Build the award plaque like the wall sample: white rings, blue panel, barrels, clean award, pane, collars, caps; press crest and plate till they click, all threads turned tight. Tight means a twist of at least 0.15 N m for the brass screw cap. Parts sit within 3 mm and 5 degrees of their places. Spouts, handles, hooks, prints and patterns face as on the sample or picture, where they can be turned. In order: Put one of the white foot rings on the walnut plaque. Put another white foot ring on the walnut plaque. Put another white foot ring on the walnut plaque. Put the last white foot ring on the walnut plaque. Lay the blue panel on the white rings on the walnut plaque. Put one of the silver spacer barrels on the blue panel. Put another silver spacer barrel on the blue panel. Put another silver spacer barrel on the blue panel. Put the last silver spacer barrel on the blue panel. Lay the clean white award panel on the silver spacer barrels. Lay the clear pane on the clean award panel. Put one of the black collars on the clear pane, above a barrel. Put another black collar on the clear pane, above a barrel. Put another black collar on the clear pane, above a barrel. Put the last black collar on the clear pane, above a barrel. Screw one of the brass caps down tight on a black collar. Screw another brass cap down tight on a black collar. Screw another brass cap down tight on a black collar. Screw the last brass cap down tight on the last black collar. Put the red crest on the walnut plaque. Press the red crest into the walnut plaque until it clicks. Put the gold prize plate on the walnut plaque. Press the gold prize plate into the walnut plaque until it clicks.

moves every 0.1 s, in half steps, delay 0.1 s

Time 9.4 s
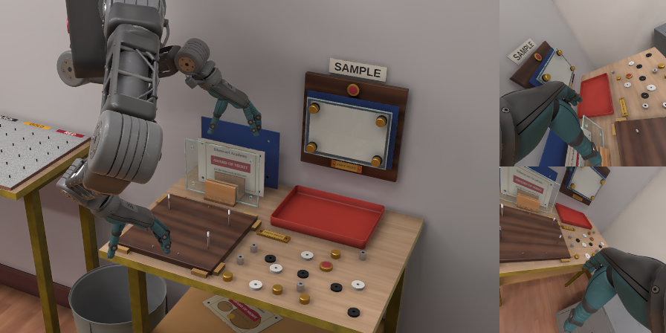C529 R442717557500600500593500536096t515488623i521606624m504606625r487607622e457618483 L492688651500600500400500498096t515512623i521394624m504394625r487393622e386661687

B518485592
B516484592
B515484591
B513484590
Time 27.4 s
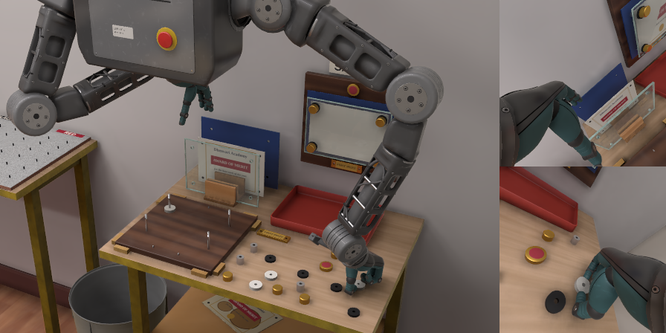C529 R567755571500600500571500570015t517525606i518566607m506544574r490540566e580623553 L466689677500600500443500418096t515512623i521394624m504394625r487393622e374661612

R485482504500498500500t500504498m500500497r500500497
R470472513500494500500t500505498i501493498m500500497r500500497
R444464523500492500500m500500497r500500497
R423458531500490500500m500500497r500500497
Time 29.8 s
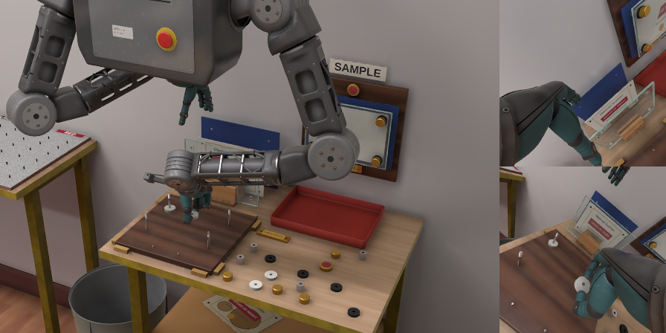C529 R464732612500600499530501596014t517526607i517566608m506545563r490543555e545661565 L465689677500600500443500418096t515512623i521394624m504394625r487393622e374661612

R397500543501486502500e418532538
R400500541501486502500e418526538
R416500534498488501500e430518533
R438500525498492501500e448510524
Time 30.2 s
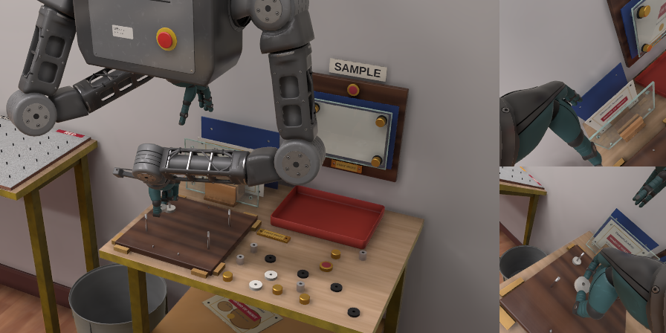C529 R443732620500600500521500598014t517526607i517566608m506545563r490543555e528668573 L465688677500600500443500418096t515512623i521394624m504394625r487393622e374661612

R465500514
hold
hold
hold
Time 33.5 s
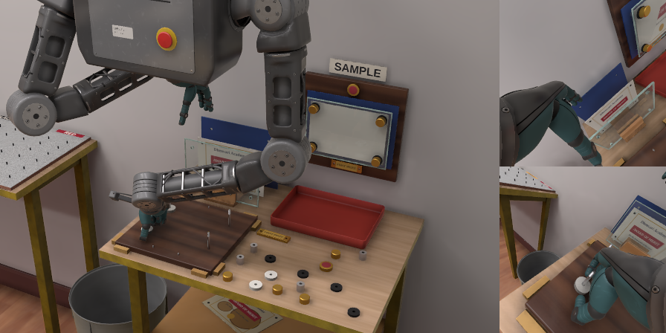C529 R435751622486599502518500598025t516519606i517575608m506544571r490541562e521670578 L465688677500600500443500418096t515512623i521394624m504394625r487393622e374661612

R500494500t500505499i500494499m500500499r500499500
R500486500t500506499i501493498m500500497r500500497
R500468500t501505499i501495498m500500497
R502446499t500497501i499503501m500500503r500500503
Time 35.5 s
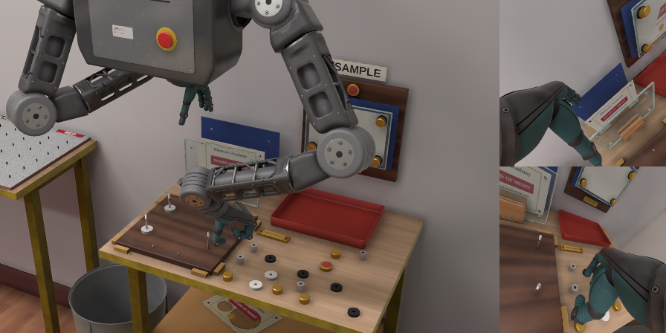C529 R494737590497600504589501545025t517519606i516574608m506544574r490540566e549652549 L465688677500600500443500418096t515512623i521394624m504394625r487393622e374661612

R580538456495540496500e520480487
R580540456495540496500
R569536462496534498500
R553528470497526500500
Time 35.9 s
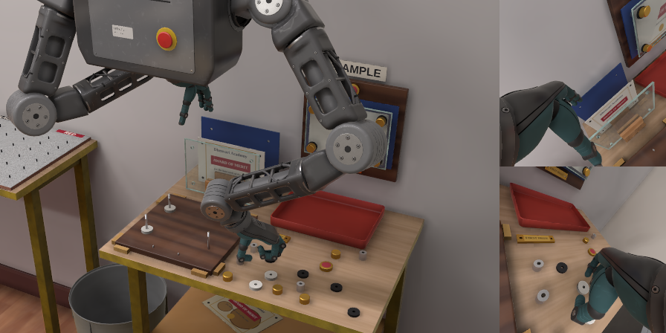C529 R510745582499600501598501518025t517519606i516574608m506544574r490540566e553648546 L465688677500600500443500418096t515512623i521394624m504394625r487393622e374661612

R531516481497516500500
R514508495
hold
R500500500500500500500
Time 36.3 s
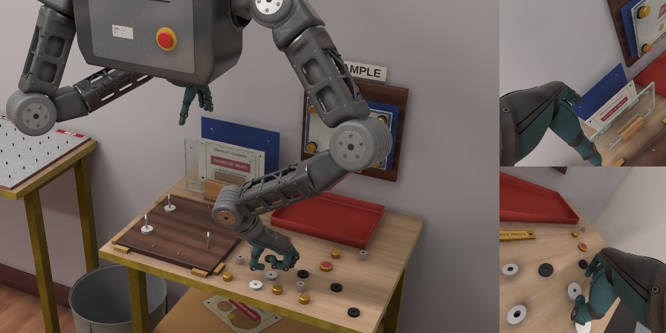C529 R516748579499600500600501509025t517519606i516574608m506544574r490540566e555646545 L465688677500600500443500418096t515512623i521394624m504394625r487393622e374661612

hold
R498502501
R497512502
R496522505
R497528502
R497528502t500505500i500495500
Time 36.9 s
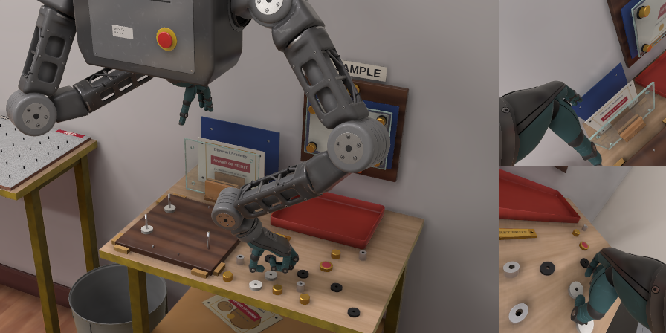C529 R516750579499600500600501508025t517519606i516574608m506544574r490540566e554647545 L465688677500600500443500418096t515512623i521394624m504394625r487393622e374661612

R498524501
R500518503i500495500
Ri500495500
R500504500t500502500i500496501
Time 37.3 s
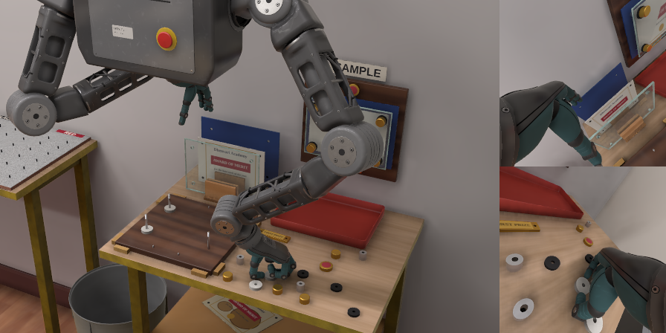C529 R515755579499600500600501508018t517523606i517569607m506544574r490540566e551649546 L465688677500600500443500418096t515512623i521394624m504394625r487393622e374661612

Rt501502500i501496501
Ri500498501
Ri500499500r500500499
R497500500t500503499i500497499m500500497r500500497
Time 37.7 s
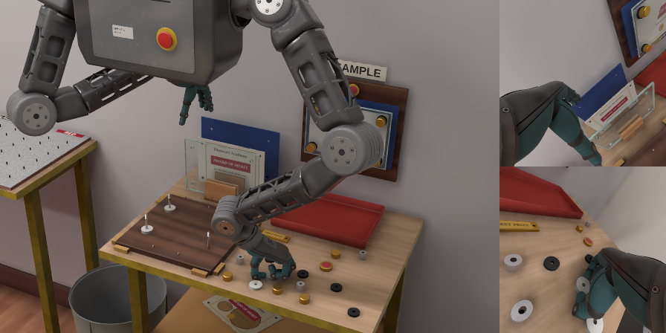C529 R516755579500600500600500508015t517525606i518566607m506544574r490540566e551649546 L466689677500600500443500418096t515512623i521394624m504394625r487393622e374661612

R497492500t500505498i501495498
R492476503500492500500m500500497r500500497
R484458509500480500500t500505498i501493498m500500497r500500497e520488503
R474446515500468500500m500500497
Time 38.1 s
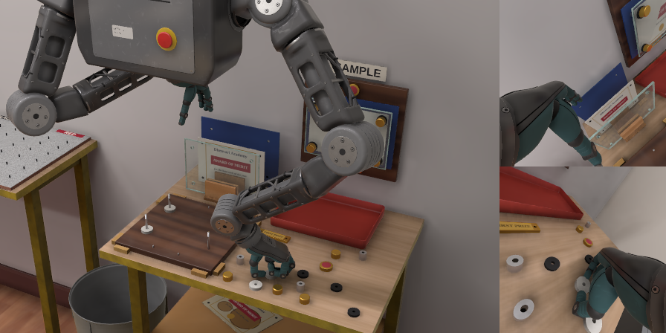C529 R515753580499600500599501510014t517526606i518566607m506544571r490540563e552648546 L465689677500600500443500418096t515512623i521394624m504394625r487393622e374661612

R470440520500462500500m500500497r500500497
R467440520500460500500m500500497
R466442521500460500500m500500497r500501497
R464448525500460500500
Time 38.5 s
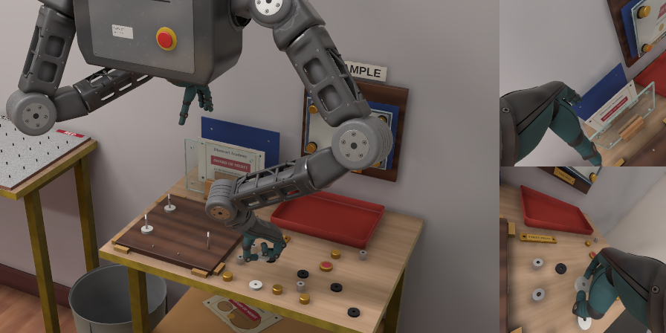C529 R509742583499600500594501534013t517526606i517566608m506544567r490540560e556645546 L465688677500600500443500418096t515512623i521394624m504394625r487393622e374660612

R458456527500460500500m500500497r500501498
R451468532500460500500
R446482534501460502500e495518519
R441492538501460502500m500501499r500501499e490524523
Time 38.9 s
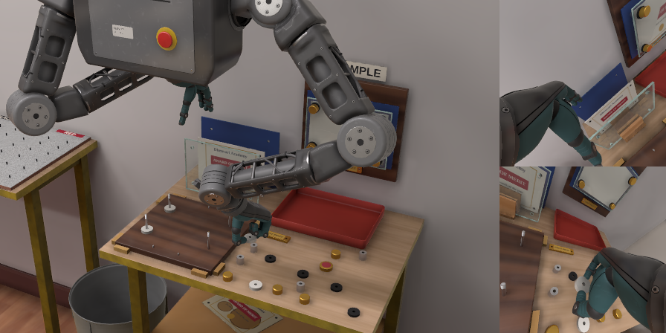C529 R501733588499600499581501558013t517527607i517566608m506544564r490541557e558645547 L465689677500600500443500418096t515512623i521394624m504394625r487393622e374660612

R438498540501460502500e484528525
R435500540500460500500e481528525
R436500539500460500500
R442500537500462500500
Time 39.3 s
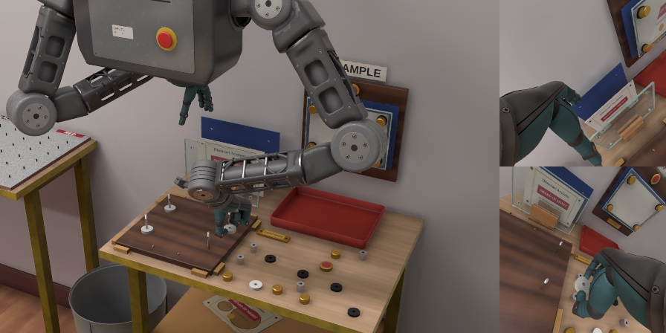C529 R489732596499600499562501578014t517527607i517566608m506545563r490542556e555650552 L465688677500600500443500418096t515512623i521394624m504394625r487393622e374661612

R455500530501468502500
R469500519501480502500
R486500508
R496500501500498500500
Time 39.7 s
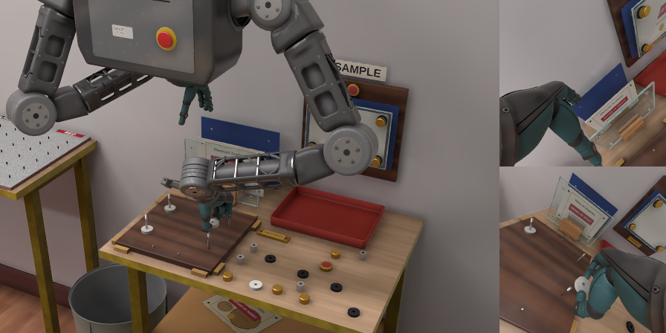C529 R479732602499600500543500590014t517527607i517566608m506545563r490542556e552654556 L465688677500600500443500418096t515512623i521394624m504394625r487393622e374660612

R500500500
hold
R500502500
R496512501
R491524502
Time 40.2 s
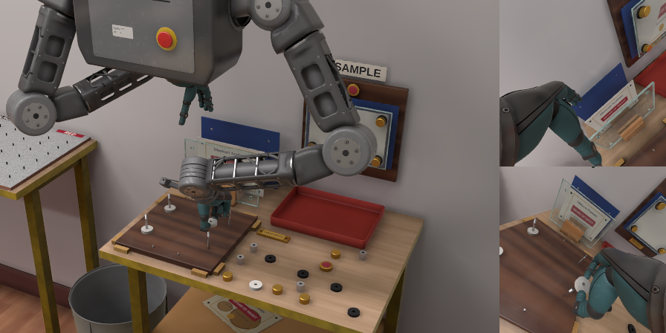C529 R479732602499600500543500590014t517527607i517566608m506545563r490542556e552654556 L465688677500600500443500418096t515512623i521394624m504394625r487393622e374660612

R491526502
R493522500500500503500
R497518500
R500520500
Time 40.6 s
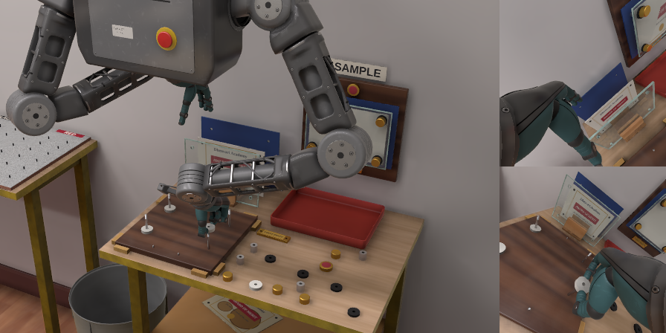C529 R477736602499600500543501590014t517527607i517566608m506545563r490542556e550656556 L465688677500600500443500418096t515512623i521394624m504394625r487393622e374660612

R500530500502500506500
R502542499506500511500e507502512
R504550499508500517500
R504552499508500517500
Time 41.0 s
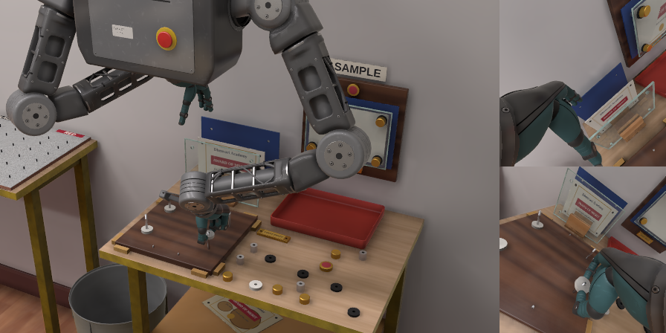C529 R477742602495600502543501590013t517527606i517566607m506545563r490542556e549656557 L465688677500600500443500418096t515512623i521394624m504394625r487393622e374660612

R502540499505500514500
R502524499
R502510499501500502500
hold
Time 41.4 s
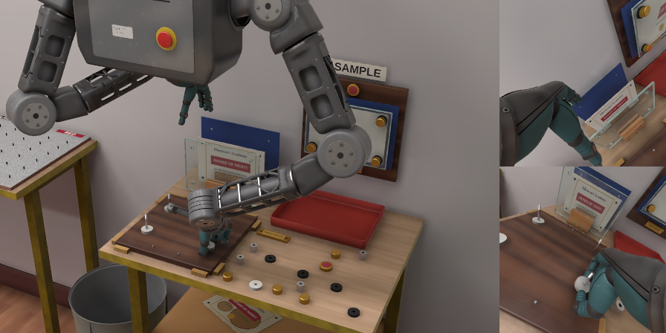C529 R477750602486599505543501590013t517527606i517566608m506545563r490542556e550657559 L465688677500600500443500418096t515512623i521394624m504394625r487393622e374660612

hold
hold
Rt499502499i501496498
Rt499500500i500499500
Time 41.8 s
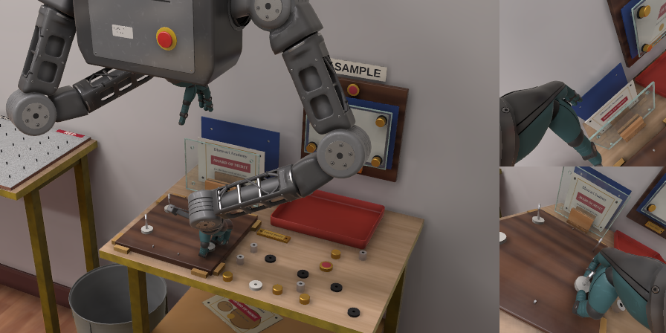C529 R477751602486599506543501591013t518527606i517566608m506545563r490542556e550657559 L465688677500600500443500418096t515512623i521394624m504394625r487393622e374660612

Rt500498500i500502500
Rt499495501i499504500
Rt499493500i499506499m500499503r500499502
Rt499495500i499505500m500499506r500499505
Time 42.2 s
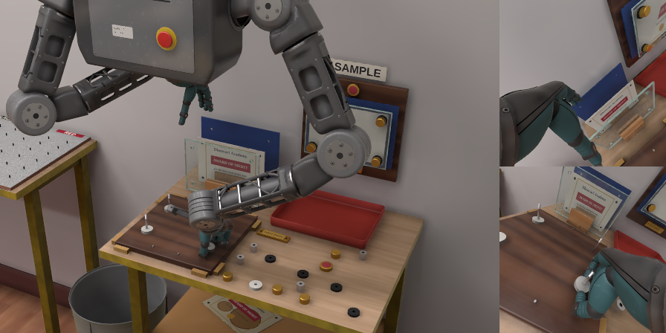C529 R477751602486599506543501590017t517525607i517568608m506545563r490542556e550657559 L465688677500600500443500418096t515512623i521394624m504394625r487393622e374660612

Rm500500506r500499505
Rt500500499m500500506r500499506
Rt500501500m500500505r500499505
Rm500500504
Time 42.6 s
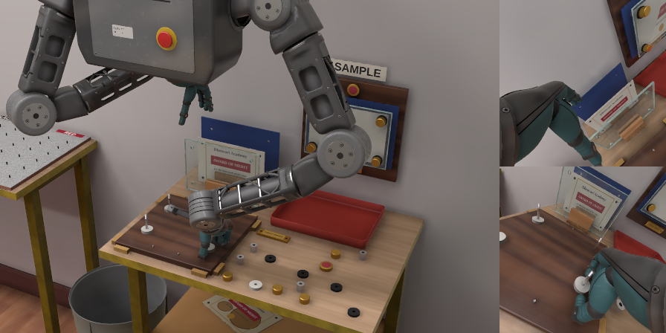C529 R477751602486599506543501590024t516520606i516573608m506544570r490541562e550657559 L465688677500600500443500418096t515512623i521394624m504394625r487393622e374660612

R498494501r500500502
R500486500
R500468500
R502448499
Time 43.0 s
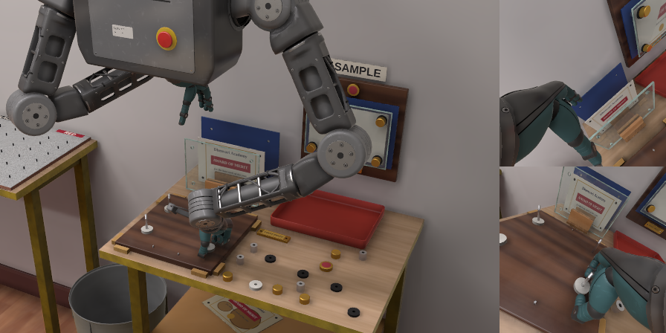C529 R477749602486599506543501590023t516521607i516573608m506544574r490540566e550657559 L465688677500600500443500418096t515512623i521394624m504394625r487393622e374660612

R515440486499500498500t500499500i500501500
R540450460499500496500e544462479
R563468434497500492500e552454476
R575486420496500491500e549450475
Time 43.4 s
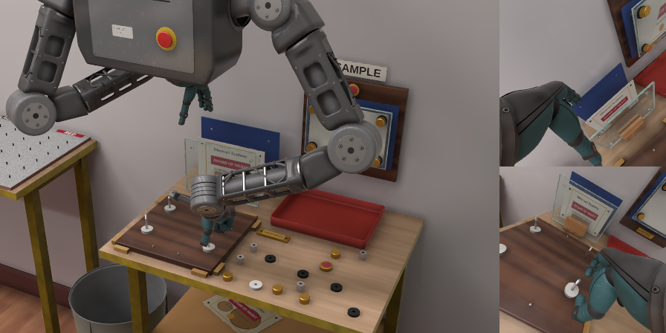C529 R480739599487599505543501590024t516520607i516574608m506544574r490540566e556652555 L465688677500600500443500418096t515512623i521394624m504394625r487393622e374660612

R575500417496500491500e542450476
R575512417496500491500e534454479
R573528421496500491500e523466485
R568546428496500491500e511482491
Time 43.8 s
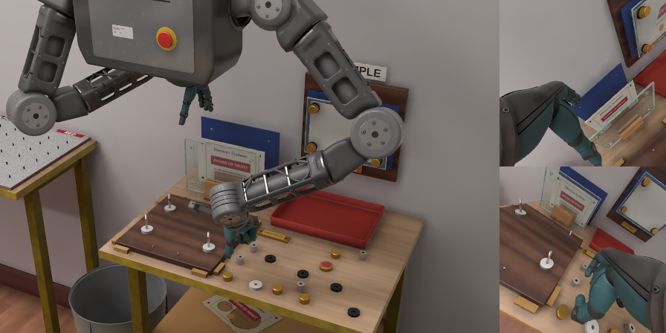C529 R495738583493600502543501590024t516520607i516574608m506544574r490540566e565642551 L465688677500600500443500418096t515512623i521394624m504394625r487393622e374660612

R553550442497500492500
R537542459498500494500
R520524477
R510510493
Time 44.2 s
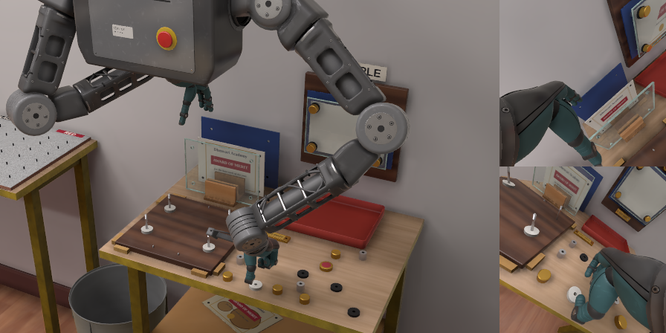C529 R507747571498600500543501590024t516520607i516574608m506544574r490540566e566639549 L465688677500600500443500418096t515512623i521394624m504394625r487393622e374660612

hold
hold
R500500500
R500502500
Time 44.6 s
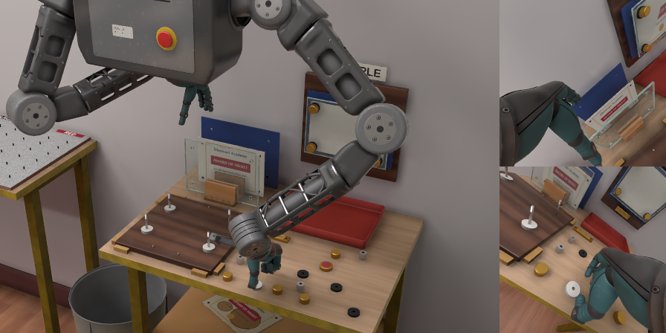C529 R508748570499600500543501590024t516520607i516574608m506544574r490540566e566640549 L465689677500600500443500418096t515512623i521394624m504394625r487393622e374660612

R496512501
R491522504
R491530504
R492530503t501505500i501495500
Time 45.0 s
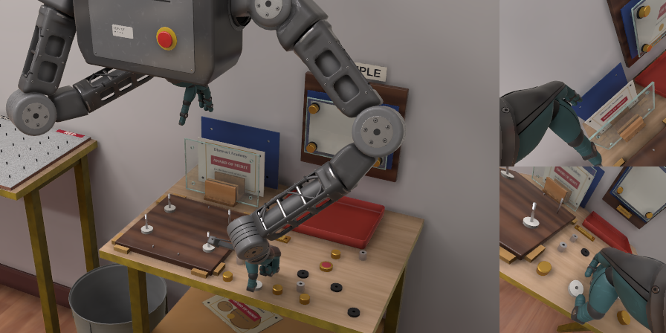C529 R507751570499600500543501590024t516520607i516574608m506544574r490540566e564641549 L465689677500600500443500418096t515512623i521394624m504394625r487393622e374660612

R497526500
R498518501i500495500
R500510500t500502500i500495500
Rt500502500
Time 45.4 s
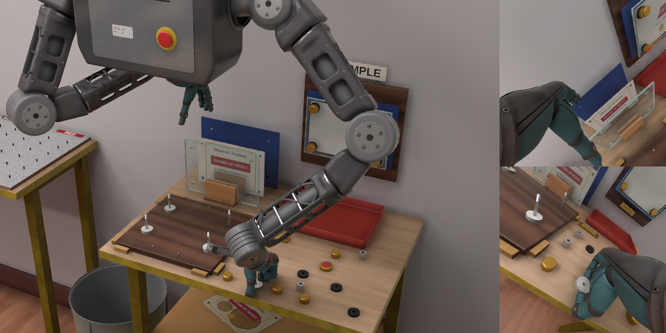C529 R506755571499600500543500590017t517524606i517569607m506544574r490540566e561644550 L466688677500600500443500418096t515512623i521394624m504394625r487393622e374660612

Ri500496501
Rt500500499i500499500
Rt500502499i500497499m500500498r500500498
R502500499t500505498i501496498m500500497r500500497
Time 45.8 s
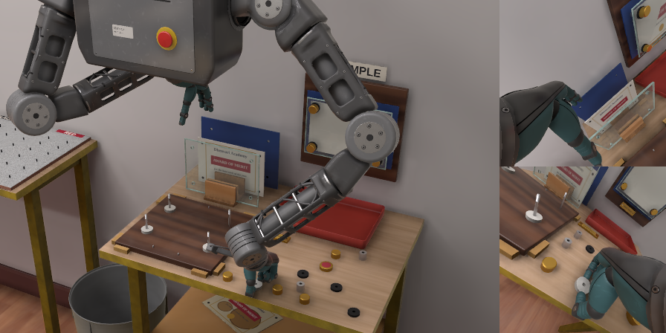C529 R506755571499600500543500590016t517524606i517567607m506544574r490540566e561644550 L466689677500600500443500418096t515512623i521394624m504394625r487393622e374660612

R500492500t500504499m500500497r500500497
R497476510t500505499i501494499m500500497r500500497
R494458525m500500497r500500497
R490440543t501505499i501493499m500500497
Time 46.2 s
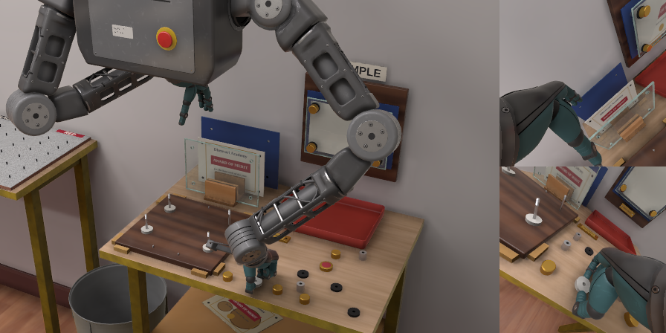C529 R506752572499600500543501590014t517526606i518566607m506544570r490540562e562643550 L465689677500600500443500418096t515512623i521394624m504394625r487393622e374660612

R486426561t501505498i501493498m500500497r500501497e529480508
R481422575
R477428585m500500497r500501497
R474446595
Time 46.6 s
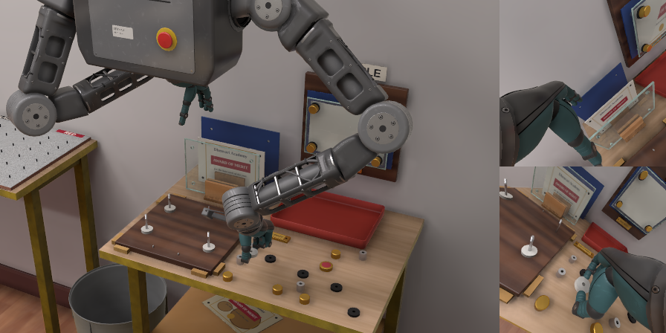C529 R503738584499600500543501590014t517526607i518566608m506544566r490541558e568639551 L465688677500600500443500418096t515512623i521394624m504394625r487393622e374661612

R473468603
R471486610m500501498r500501499
R469494611e476548544
R471498610e473548551
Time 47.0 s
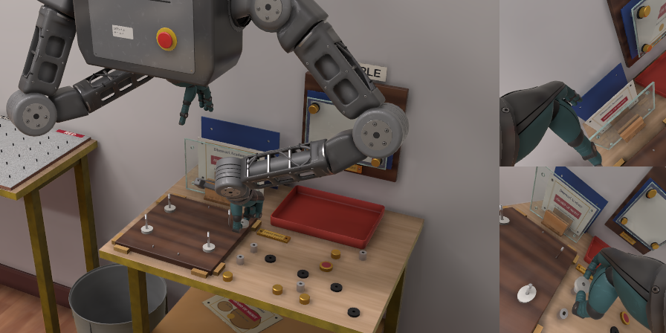C529 R497732605499600500543501590014t517526607i518566608m506545563r490542556e566643555 L465688677500600500443500418096t515512623i521394624m504394625r487393622e374661612

R473500609e470546553
R476500594e471540545
R482500569e478530534
R489500539e487516520
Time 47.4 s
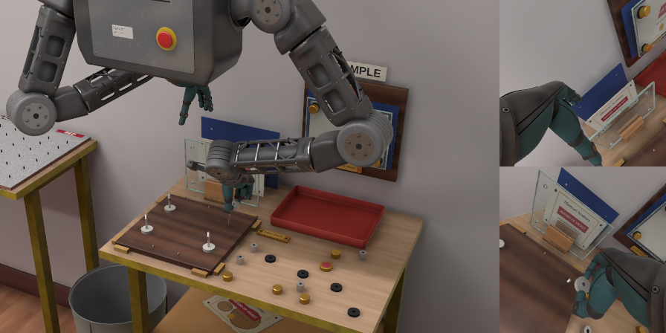C529 R492732625499600500543501590014t518526607i518566608m506545563r490543556e561652565 L465689677500600500443500418096t515512623i521394624m504394625r487393622e374661612

R497500515
hold
hold
hold
R496512501499500496500
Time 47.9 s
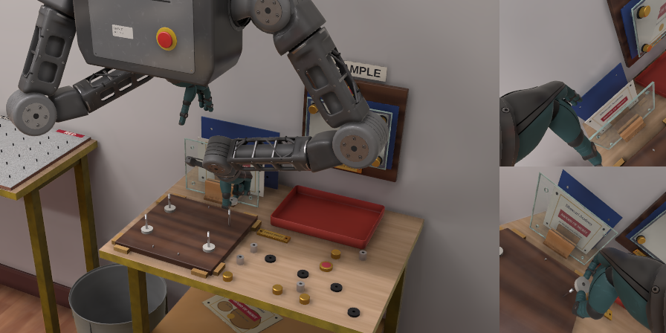C529 R491732628499600500542501591014t518526607i518566608m506545563r490543556e559654568 L465688677500600500443500418096t515512623i521394624m504394625r487393622e374661612

R490524500500500493500
R488526501498500494500
R494520499
R500518500
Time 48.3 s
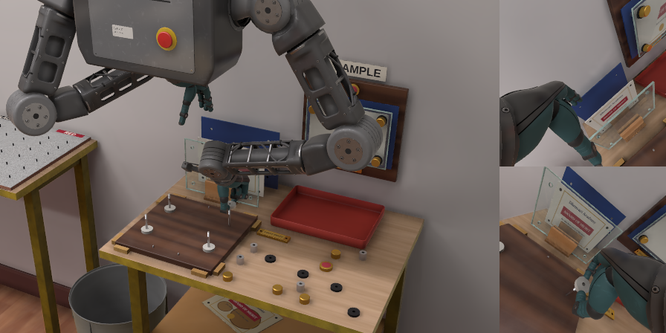C529 R489735628502600499542500591014t518526607i518566608m506545563r490543556e556657568 L465689677500600500443500418096t515512623i521394624m504394625r487393622e374661612

R500520500
R500530500505500506500
R502542499507500512500
R505552496508500517500
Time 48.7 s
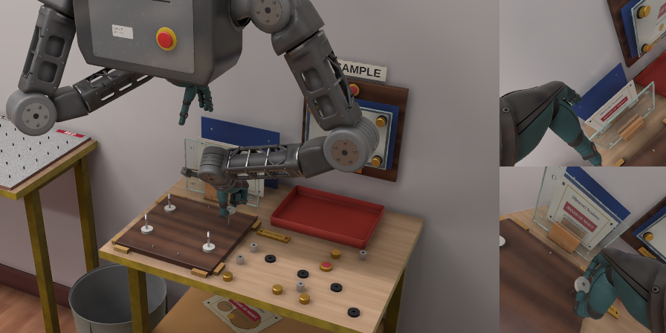C529 R489740629501600500543500590014t518526607i518566608m506545563r490543556e555658569 L465688677500600500443500418096t515512623i521394624m504394625r487393622e374661612

R503552498508500517500e505498506
R503540498506500511500
R503524500502500506500
R502510499
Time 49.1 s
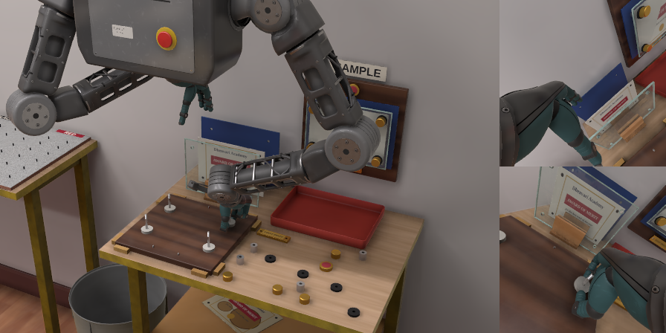C529 R489749629491600505543499590014t518526607i518566608m506545563r490543556e555657569 L465688677500600500443500418096t515512623i521394624m504394625r487393622e374660612

hold
hold
Rt500504499i501495498
Rt500501499i500498499
Rt500499500i500501500
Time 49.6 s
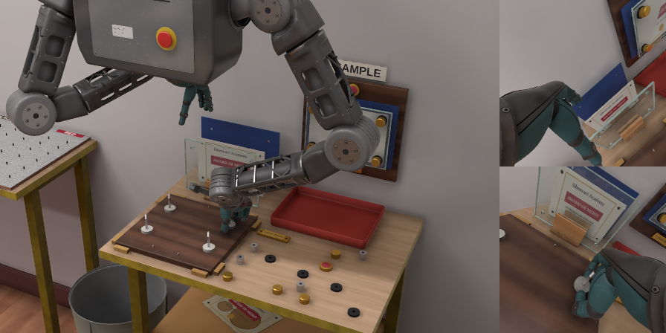C529 R489751628490599505543500590014t518526607i518566608m506545563r490543556e555657569 L465689677500600500443500418096t515512623i521394624m504394625r487393622e374660612

Rt500496500i500503500
Rt499494502i499505500
Rt499494500i499506500m500499505r500498504
Rt498497500i499504500m500499506r500499505
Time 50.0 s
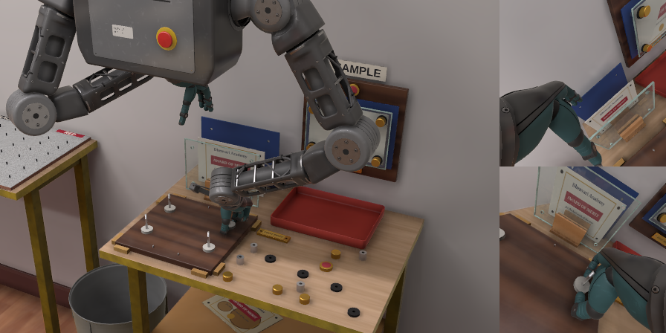C529 R490751628490599504543500590019t518523607i517569608m506545563r490543556e555657569 L465688677500600500443500418096t515512623i521394624m504394625r487393622e374660612

Rt499499499m500500506r500499505
Rm500500506r500499506
Rm500499505
R500498500t500501500m500499504
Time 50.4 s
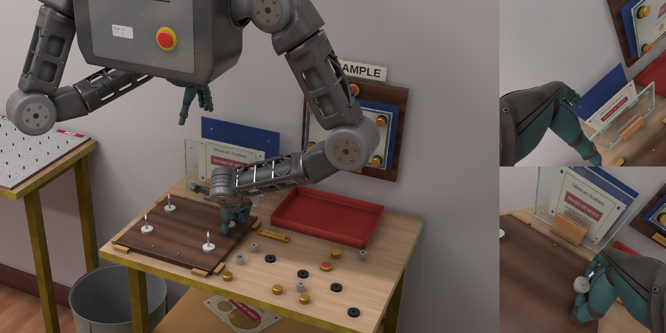C529 R490751628490599504543500590024t517520606i516573608m506544570r490541563e555657569 L465688677500600500443500418096t515512623i521394624m504394625r487393622e374660612

R500490500i500500499r500500501
R500480500
R500460500
R500446500
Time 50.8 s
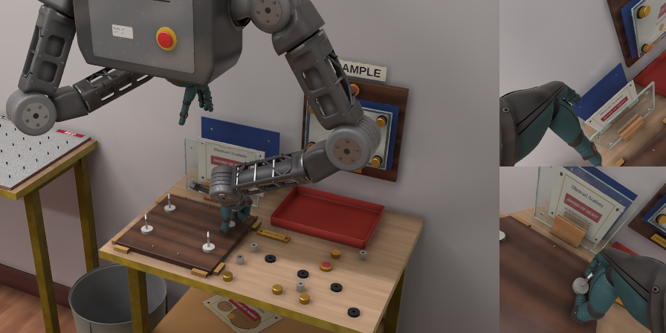C529 R489749628490599505543500590022t517521606i517573607m506543574r490540566e556657569 L465688677500600500443500418096t515512623i521394624m504394625r487393622e374660612

R500444500i500500501
R500454500
R498474501
hold
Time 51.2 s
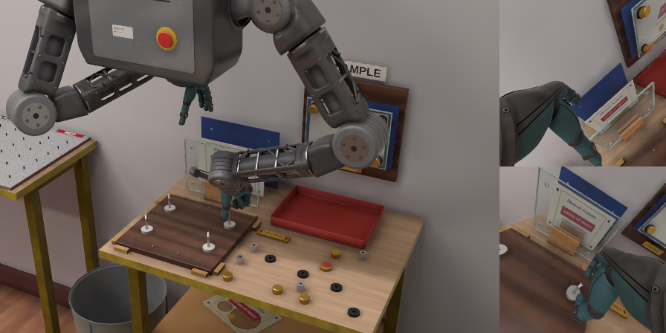C529 R489739628490599504543500590022t517521606i517573608m506543574r490540566e559654567 L465688677500600500443500418096t515512623i521394624m504394625r487393622e374660612

hold
R500500500
hold
Rt500499501i500501502m500500501
Rt501495508i500508510m499501511
Rt503484516i501520516m498515535
Rt500474515i503527513m499537546
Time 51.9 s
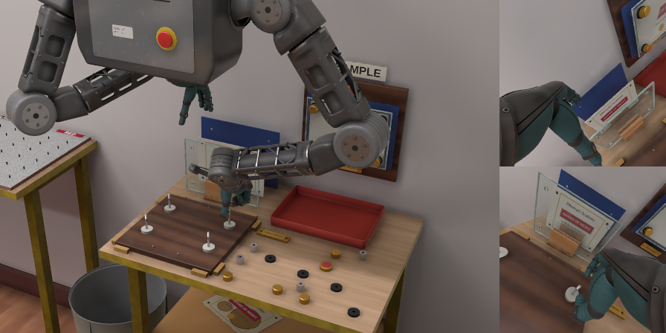C529 R489737628490599504543500590025t517520609i516576612m506543578r490540566e559654566 L465688677500600500443500418096t515512623i521394624m504394625r487393622e374660612

Rt498475508i507521505m501557536
Rt498484501m502546515
Rt498493499i504503499m501527502
Rt499497499
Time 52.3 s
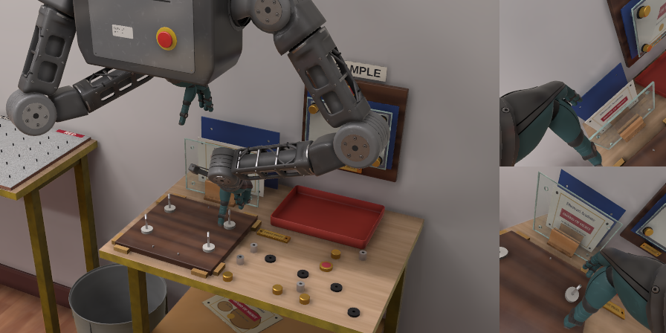C529 R489737628490599504543500590094t516491624i522605625m506596626r490540566e559654566 L465688677500600500443500418096t515512623i521394624m504394625r487393622e374660612

hold
hold
R496486508502500499500t500516501i500489500m500489499
R491470514e502502509
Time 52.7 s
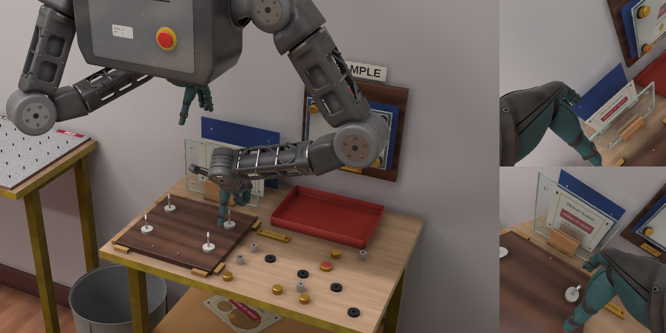C529 R489737628490599504543500590096t515489623i523603625m506605626r490540566e559654566 L465688677500600500443500418096t515512623i521394624m504394625r487393622e374660612

R487454523503500498500t500514501i500490500m500489500e501504512
R487448525t499512500i500491500m500487501
R486446528502500496500t499513500i500489500m500488500
R486446531502500496500t500512500i500490500m500488500
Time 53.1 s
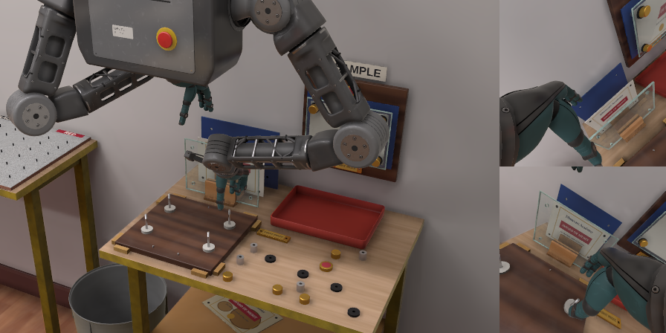C529 R487728633492599506543498590063t515509625i523587626m506588626r490540566e559654568 L465689677500600500443500418096t515512623i521394624m504394625r487393622e374661612

R487446533504500495500t500510500i500490500m500488500
R488446534t500509500i500488500m500488500
R491448537504502495500t500509500i500487500m500488500e491512524
R494450542504502495500t500510500i500488500m500488500
